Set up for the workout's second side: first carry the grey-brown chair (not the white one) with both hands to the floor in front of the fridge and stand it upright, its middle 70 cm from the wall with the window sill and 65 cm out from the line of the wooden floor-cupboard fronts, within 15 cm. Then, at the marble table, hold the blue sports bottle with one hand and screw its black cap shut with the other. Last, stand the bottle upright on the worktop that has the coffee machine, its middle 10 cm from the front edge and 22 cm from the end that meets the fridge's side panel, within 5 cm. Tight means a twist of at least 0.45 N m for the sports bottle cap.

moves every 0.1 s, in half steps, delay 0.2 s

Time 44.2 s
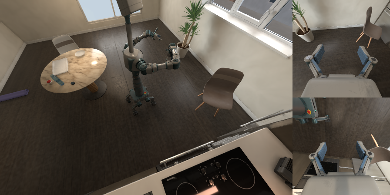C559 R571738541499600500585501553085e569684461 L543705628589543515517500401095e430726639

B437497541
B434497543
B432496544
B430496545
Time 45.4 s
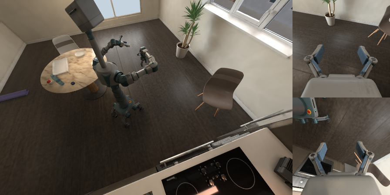C559 R479738524499600500556501583085e510684451 L419705593576543549555500416095e312726559

B436497541
B440497539
B443497537
B446497535
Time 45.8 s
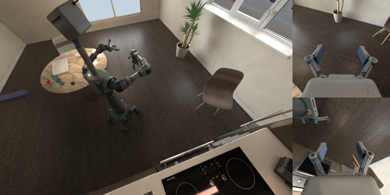C559 R453738512499600500546501589085e493684443 L385705572569543559565500424095e283726525

B451498532
B456498528
B461499525
B466499522
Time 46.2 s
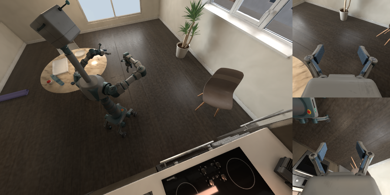C559 R434738500499600500537501593085e480684435 L360705553563543565572500431095e264726496

B472499518
B478499514
B483500511
B489500507
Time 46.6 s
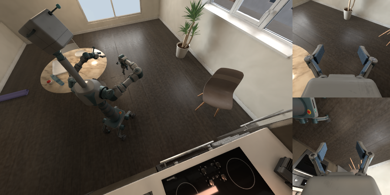C559 R423738492499600500531501595085e473684430 L346705540558543569576500435095e253726479

hold
B499502501
B499507502
B498513503
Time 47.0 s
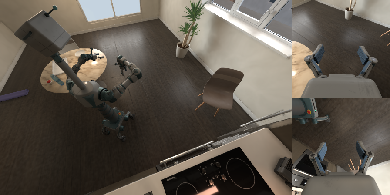C559 R421738491499600499530501595085e471684429 L344705538558543570577500436095e251726475

B498520505
B497526507
B496532508
B495537509
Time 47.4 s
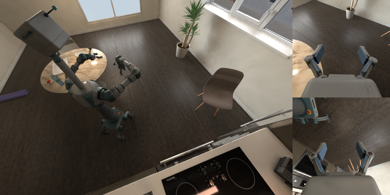C559 R413738493499600500528501596085e462684433 L335705539556543571578501437095e241726474

B495542510
B494546511
B493551513
B492555514
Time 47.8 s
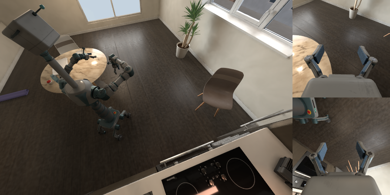C559 R390738499499600499525501597085e443684440 L311705543554543572580500440095e220726474

B492559515
B491562516
B491565516
B491568517
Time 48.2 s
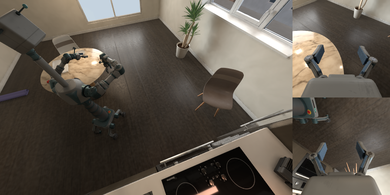C559 R360738505499600499521501598085e414684449 L278705545551543575582500443095e191726473

B490570518
B490571518
B490571518
B490571518
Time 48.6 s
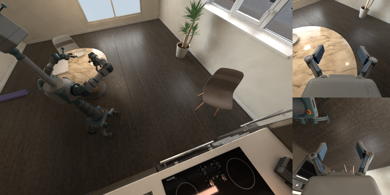C559 R317738511499600499515501599085e381684457 L234705547546543577586500449095e156726470

B490571518
B490571518
B490570517
B490568517
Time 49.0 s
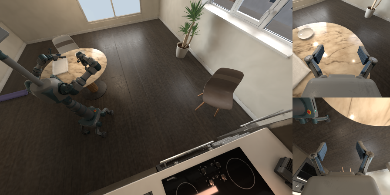C559 R284738515499600499510501599085e345684464 L198705546543543580588500453095e120726465

B491565517
B491562516
B492559515
B493556514
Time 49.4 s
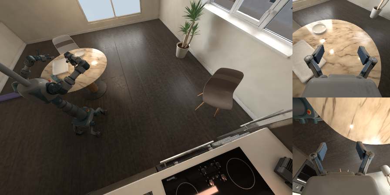C559 R244738516500600499504501600085e312684469 L156705543538543582591500458095e087726458

B493552513
B493547511
B494542510
B495537510
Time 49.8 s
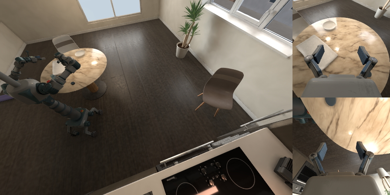C559 R219738516500600499501501600085e286684471 L131705540535543583592500461095e062726452

B496531508
B497526506
B497520505
B498514504
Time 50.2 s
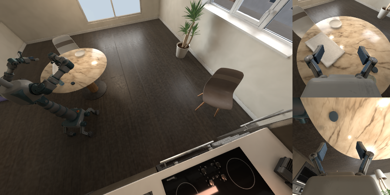C559 R201738516500600499498501600085e270684472 L112705537533543584593500463095e046726448

B499508502
hold
hold
hold
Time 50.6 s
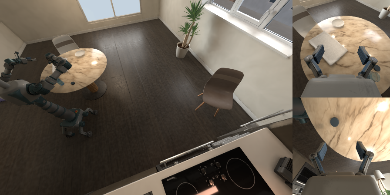C559 R197738515500600499498501600085e265684473 L108705536533543584593500464095e042726447

hold
hold
hold
hold
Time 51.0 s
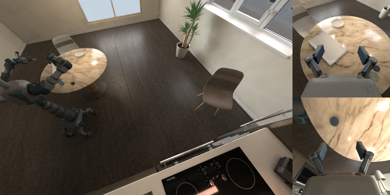C559 R198738515499600499498501600085e265684473 L109705536533543584593500464095e041726446

hold
hold
hold
R501504496500494500500 L505508485502502500500
R501512494500486500500 L507520470504504497500
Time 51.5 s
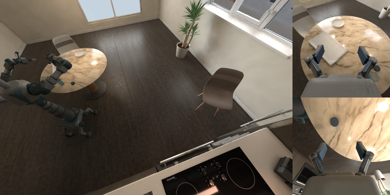C559 R197738515500600499498501600085e265684473 L109705536533543584593500464095e041726446

R498520490500476500500 L506532456507508495500
R498526488500468502500 L508540448509510494500
R498532488500464502500 L511548439509512494500
R500534488500464500500 L512552437509512494500
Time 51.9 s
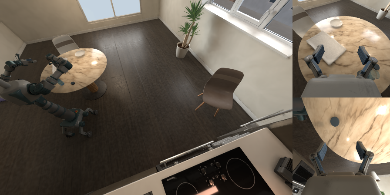C559 R197743514499600499481501598085e265687473 L110712528538538584591499459095e036729435

R500534488500464500500 L514554436509512494500
R498534488500464500500 L515556438511512494500
R498534488500462502500 L515558440511512494500
R498534488502462502500 L517560442509514494500
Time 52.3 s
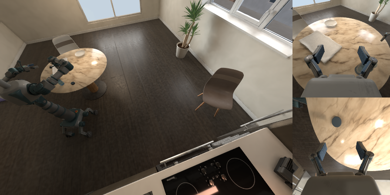C559 R196751512500600499454501589085e265691474 L112725514547529583587498451095e029729416

R500534488502464500500 L522564445509514494500e518554432
R498534488500464500500 L523566449509512494500e533580427
R498534488500462500500 L521568451509510492500e539572427
R498534488500462500500 L522568455509512492500e535554436
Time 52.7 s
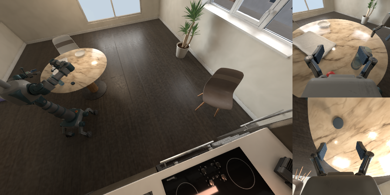C559 R196758510500600500433500575085e266695474 L115737504555522581583498444095e032739400

R497534486500464502500 L525568459509512494500e527536450
R498534488500464502500 L525570461511512494500e514514467
R498534488500462500500 L525570461511512494500e499496486
R498534488500462500500 L525570463509512494500
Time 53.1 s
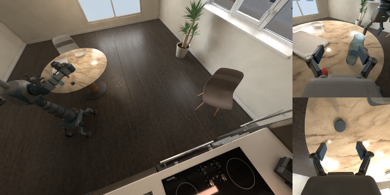C559 R195766508500600500415500552085e265700474 L120753494563512577578498437095e038747387

R498534488500464500500 L524566465509512494500
R498532488500464500500 L522558467507510495500
R498528490502468502500e496508501 L519546472506508497500
R498524490500474502500 L516532479506506497500
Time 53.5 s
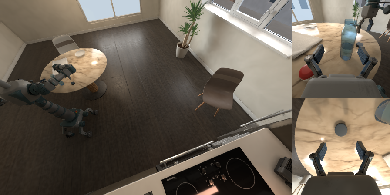C559 R194774506500600499403500526085e264703474 L125768487569503572572499431095e037745389

R501520494500484500500 L513518491
R501518496 L513506504500502500500
R502508498
hold
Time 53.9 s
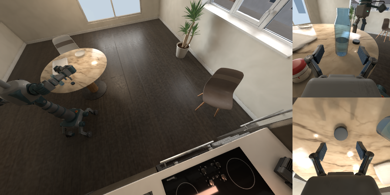C559 R193780504500600500400500510085e263705475 L128775484572499570570500428095e038747391

hold
hold
R502510500 L519498513
R502524500 L535502526
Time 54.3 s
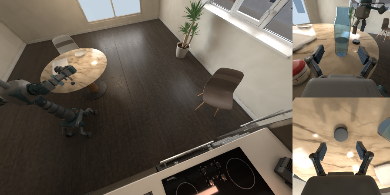C559 R193781504500600500400500510085e264705475 L129775484572500569569500428095e038747392

R504536497 L546504536e530542539
R504540497500500502497 L551504541
R502538498 L549502542
R501532496502500500494 L544500538
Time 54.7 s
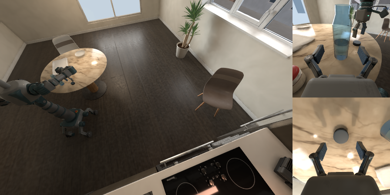C559 R193788504500600500400500510084e263710474 L136776491572500569569500428095e045756398

R501528496 L542498537
R502528498500500500496 L539498535
R500526500 L537496532
R500522498 L532496527
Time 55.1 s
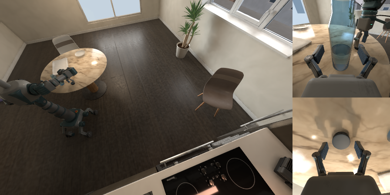C559 R194795504500600500400500510074e261714474 L146777500572499569569500428095e053764406

R502510498 L517498515
R502500498
hold
R500496498502500500460 L502496498498500500460
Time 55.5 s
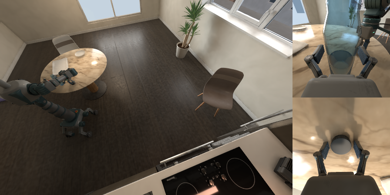C559 R194800504500600500400500510072e261715474 L151777505572500569569500428095e057767409

R502498498500500500460 L502496498500500500460
R502498498500500500460 L502496498500500500460
R500496498500500502460 L500498498500500500460
R500496498500500502490 L500498498500500500460
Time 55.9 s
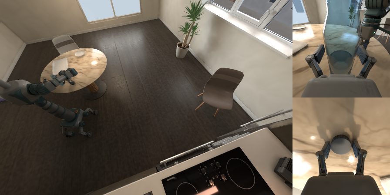C559 R194800504500600500400500510056e261715474 L151777505572500569569500428069e057767409

R502498498500500500490 L502498498500500500490
R502498500500500500490 L502498498500500500490
L500498498500500500490
hold
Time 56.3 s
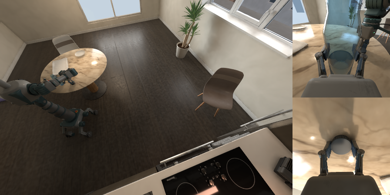C559 R194800504500600500400500510056e261716474 L151777505572500569569500428066e057767409

hold
hold
hold
hold
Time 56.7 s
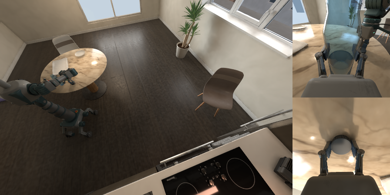C559 R194800504499600500400499510056e261716474 L151777505572500569569500428066e057767409

hold
R498496498
hold
hold
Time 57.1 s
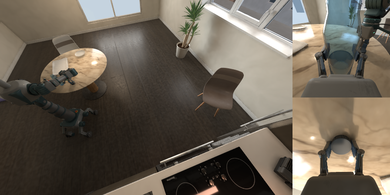C559 R194800504499600500400499510056e261716474 L151777505572500569569500428066e057767409

hold
R500474498500494500500
R500448498500488500500
R500424498500482498500
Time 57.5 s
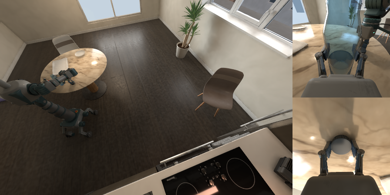C559 R193796504499600500400499507056e261715474 L151777505572500569569500428066e057767409

R498408498500478498500
R490398500500478500500
R484398499500476500500e493444507
R476398501500476498500
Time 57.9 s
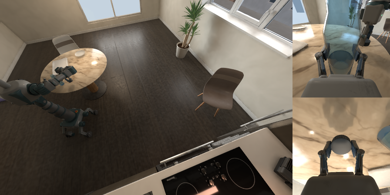C559 R192779504499600501400499493056e263705475 L151777505572500569569500428066e057767409

R471400499498476498500
R469400500498476498500
R467400500500476500500
R460406502500474500500
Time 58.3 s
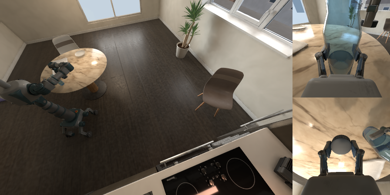C559 R186757504500600500403500475056e260693477 L151777505572500569569500428066e057767409

R447414502500472500500
R429434501500472500500
R413456502500470498500e412476521
R403482502500472500500e404490520
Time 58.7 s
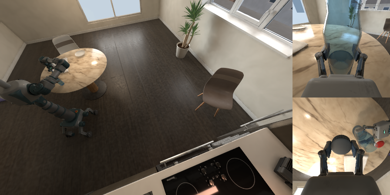C559 R172738505500600500412499452056e249685480 L151777505572500569569500428066e057767409

R401500503502474502500e407504516
R409510503502478502500e410510511
R423514502502482502500e422512505 Le500504502
R445510502502488502500
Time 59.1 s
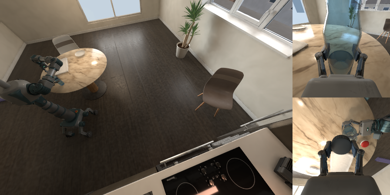C559 R153738506501600499422500438056e228684483 L151777505572500569569500428066e057766409

R469506500502492502500 L502498498
R488502500
R500502498
hold
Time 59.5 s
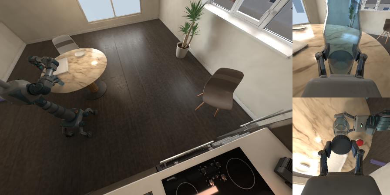C559 R144740507500600500426500433056e220685483 L151777505572500569569500428066e057767409

hold
R502498498
hold
hold
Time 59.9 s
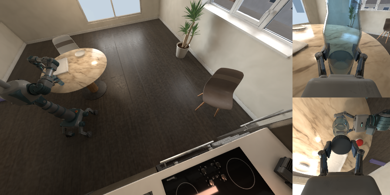C559 R144740507500600500426500433056e220685483 L151777505572500569569500428066e057767409

hold
R504498497
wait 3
R516502487
R526508477
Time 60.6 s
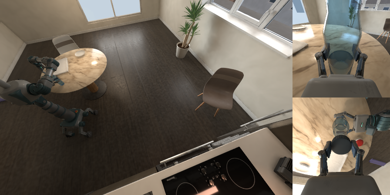C559 R145740507500600500426500433056e221685483 L151777505572500569569500428066e057767409

R523514479498500500500
R514516487
R507518493
R503518495
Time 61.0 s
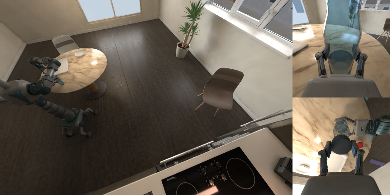C559 R149743503500600500426500433056e225687484 L151777505572500569569500428066e057767409

R502520498
R502520498
R502522498
R502522498
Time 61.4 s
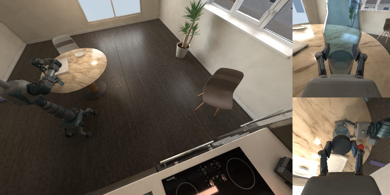C559 R149748503500600499426500433056e225689484 L151777505572500569569500428066e057767409

R502512498
hold
hold
R502506500502530500500
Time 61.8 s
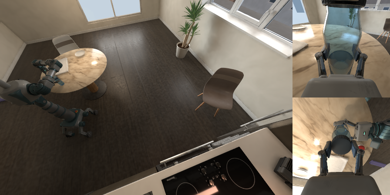C559 R149751503500600499426499433056e226691484 L151777505572500569569500428066e057767409

R502506500502562500500
R502506500502584500500
R502506500502596500500
R502506500502602500500
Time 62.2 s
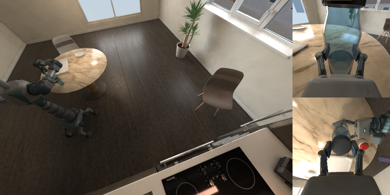C559 R149751503499600500406499467056e226690484 L151777505572500569569500428066e057767409

R502506500502602500500e494488499
R502506500502602498500
R502506500502604498500
R504504499502604500500
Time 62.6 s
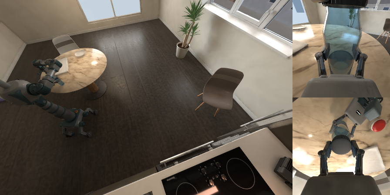C559 R149751503499600500405499532056e225688484 L151777505572500569569500428066e057766409

R504504499502602500500
R504504499500602498500
R502504500500604498500
R504504499500604498500
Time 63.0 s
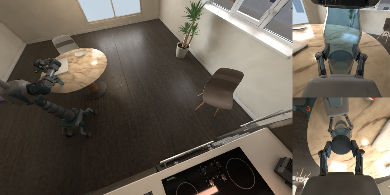C559 R149751503499600500455499589056e225687484 L151777505572500569569500428066e057767409

R504504499500604498500
R504504499500604498500
R504504499500602498500e493486497
R504504499500602498500
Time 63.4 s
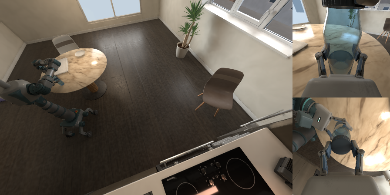C559 R149751503500600500531500595056e225685483 L151777505572500569569500428066e057767409

R504504499500604498500
R504504499500604498500
R504502499502604500500
R504502499502604500500
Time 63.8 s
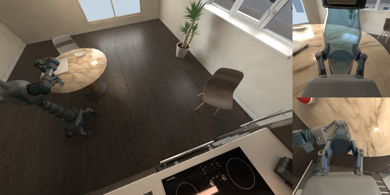C559 R148751503500600500589500546056e224682483 L151777505572500569569500428066e057767409

R504502499500602498500
R504502499500602498500
R504502499502600498500
R504502499502584498500
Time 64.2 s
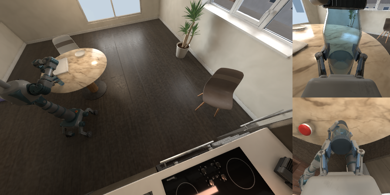C559 R148751503499600500592500462056e223679482 L151777505572500569569500428066e057767409

R504502499500566498500
R504502499500540498500
hold
hold
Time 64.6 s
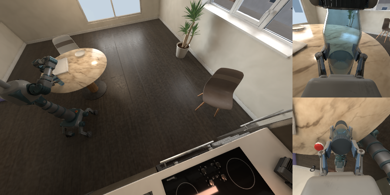C559 R148751503500600500567500426056e223677482 L151777505574500568568500426066e056765411

R504502499500506498529
hold
R504500499
R504496497500504500500
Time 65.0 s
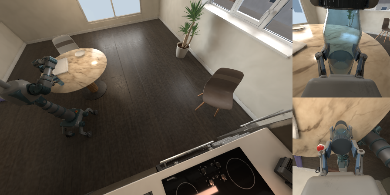C559 R149752503500600500565500424071e223677482 L151777505572500569569500428066e057767409

R502492498
R502474498
R504452497
R525436493
